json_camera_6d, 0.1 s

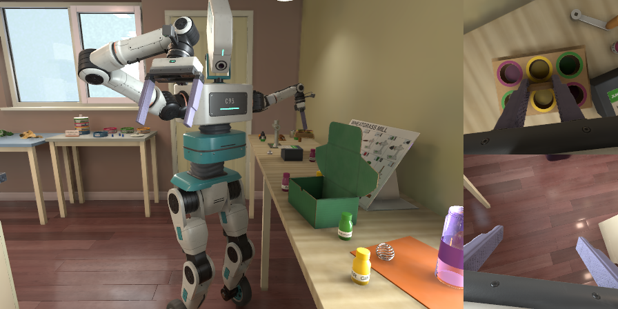R -169 -85 682, -17 95 -24, -93 -8 35, 128. L 490 -182 1828, 22 96 16, -26 21 -94, 39. Base. Camera 420, 0 -97 -23
{"right": {"position": [-0.169, -0.085, 0.682], "rotation": [-0.316, -0.287, -0.904, -0.933, -0.081, 0.352], "gripper": 0.128}, "left": {"position": [0.490, -0.182, 1.828], "rotation": [0.940, -0.166, -0.299, -0.262, 0.213, -0.941], "gripper": 0.039}, "base": [0.000, 0.000, 0.000]}

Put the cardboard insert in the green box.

{"right": {"position": [-0.169, -0.085, 0.682], "rotation": [-0.316, -0.286, -0.905, -0.933, -0.081, 0.352], "gripper": 0.128}, "left": {"position": [0.486, -0.171, 1.774], "rotation": [0.956, -0.114, -0.269, -0.244, 0.193, -0.950], "gripper": 0.036}, "base": [0.000, 0.000, 0.000]}
